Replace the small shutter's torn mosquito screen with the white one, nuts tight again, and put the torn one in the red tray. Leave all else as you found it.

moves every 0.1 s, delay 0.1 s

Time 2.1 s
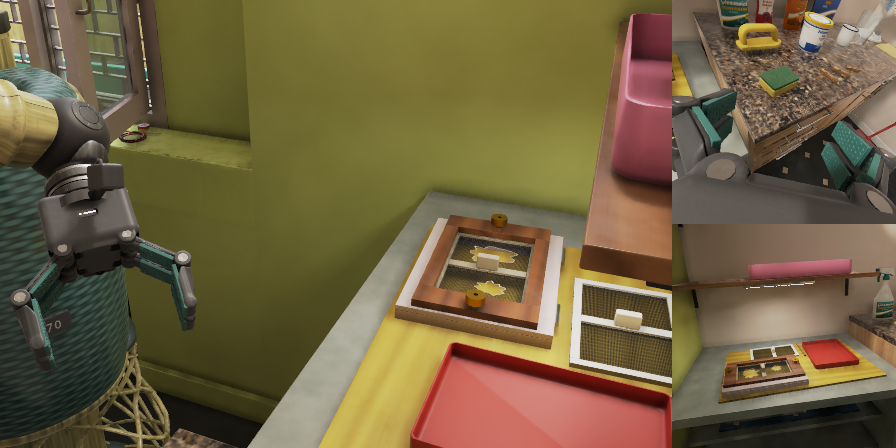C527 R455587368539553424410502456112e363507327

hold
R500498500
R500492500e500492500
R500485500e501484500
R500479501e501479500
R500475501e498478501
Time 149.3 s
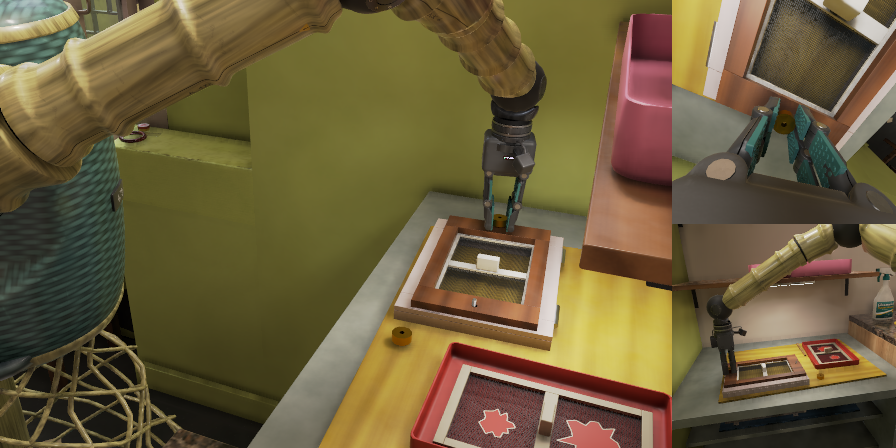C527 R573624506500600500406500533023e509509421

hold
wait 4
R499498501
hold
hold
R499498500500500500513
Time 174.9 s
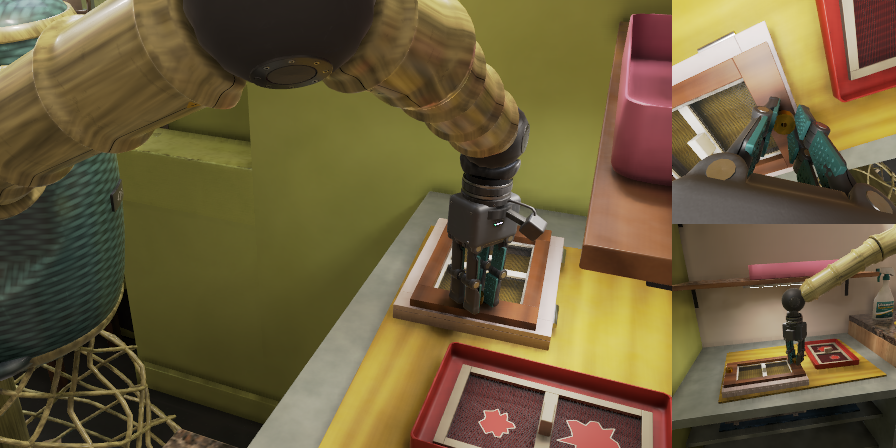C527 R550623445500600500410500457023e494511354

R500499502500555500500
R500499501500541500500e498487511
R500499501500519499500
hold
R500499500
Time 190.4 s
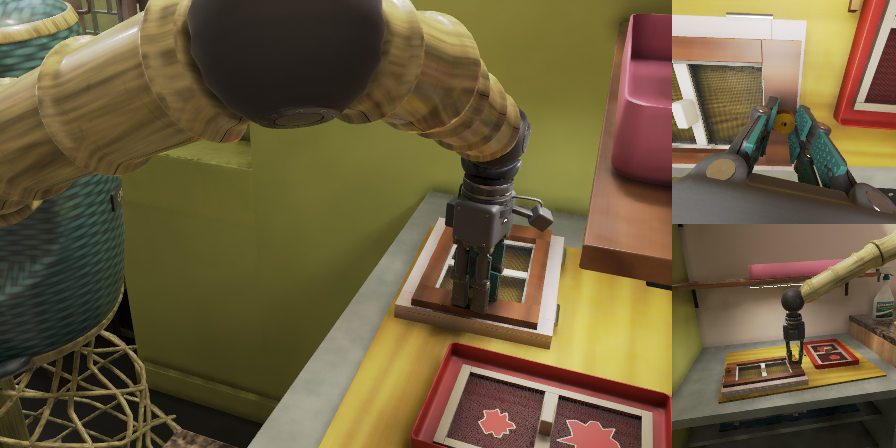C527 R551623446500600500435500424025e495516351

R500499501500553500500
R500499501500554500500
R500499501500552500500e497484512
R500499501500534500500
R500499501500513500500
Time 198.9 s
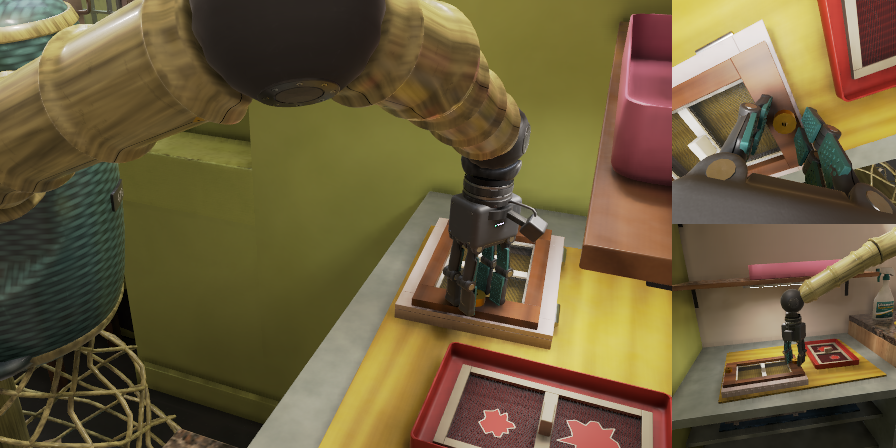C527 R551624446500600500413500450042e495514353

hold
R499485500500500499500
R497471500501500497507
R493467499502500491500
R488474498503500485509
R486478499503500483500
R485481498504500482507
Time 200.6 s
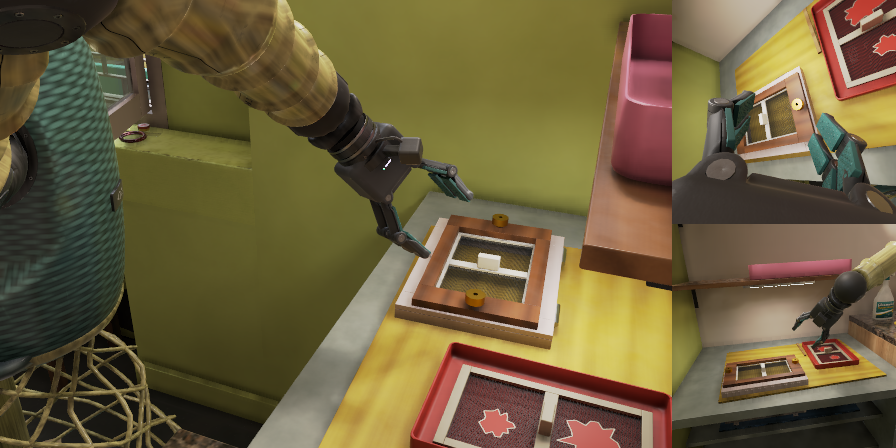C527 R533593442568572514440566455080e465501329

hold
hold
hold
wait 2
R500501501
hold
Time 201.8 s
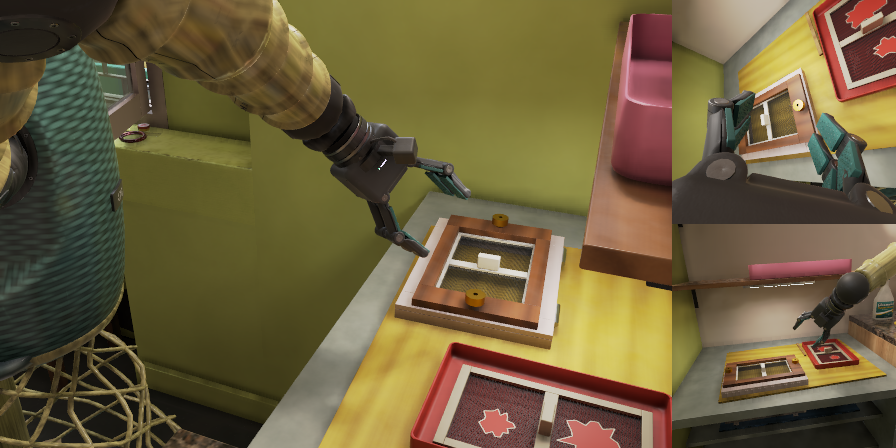C527 R533593442569571514441567455080e465502328

hold
hold
hold
hold
hold
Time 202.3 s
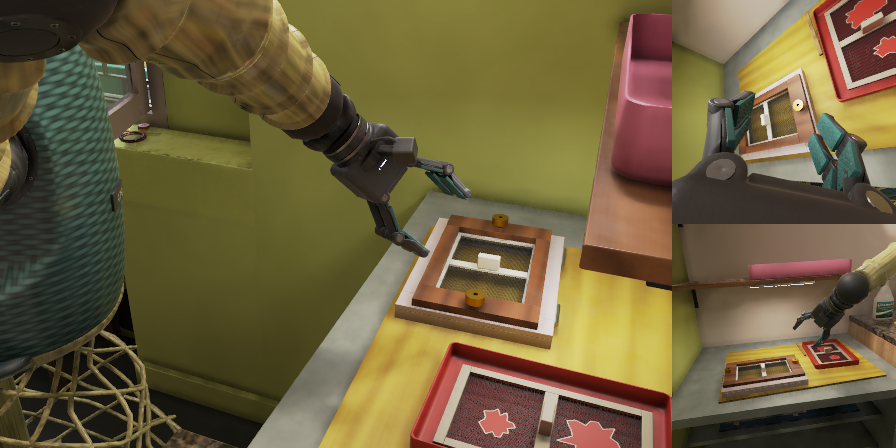C527 R533593442569571514441567455080e465502328

done
